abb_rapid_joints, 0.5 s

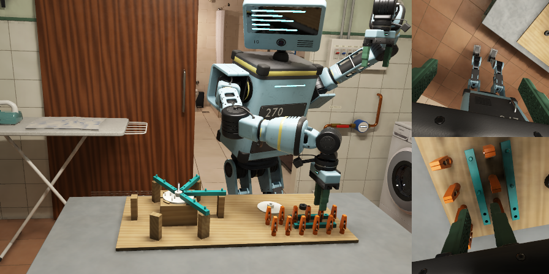R joints 89 31 -79 69 -103 89 148, 580 -237 954, 0 0 -100, -93 36 -1, 28. L joints 143 28 -86 82 124 -115 63, 404 154 1373, 0 0 -100, 0 -100 0, 110. Torso joints 495. Base. Camera 1293 -1052 1445, -84 47 -27, 47 88 4
T_ROB_R: MoveAbsJ [89.5,31.1,-79.0,69.2,-102.5,89.3,148.4], vmax, fine, tool0;
T_ROB_R: g_MoveTo 27.7;
T_ROB_L: MoveAbsJ [142.8,28.4,-86.1,82.2,124.2,-115.2,63.1], vmax, fine, tool0;
T_ROB_L: g_MoveTo 110.0;
Set_torso [494.7];
Set_base [0.0,0.0,0.0];

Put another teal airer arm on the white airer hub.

T_ROB_R: MoveAbsJ [86.3,30.2,-79.9,66.9,-104.2,85.5,147.2], vmax, fine, tool0;
Set_base [0.0,0.1,0.0];
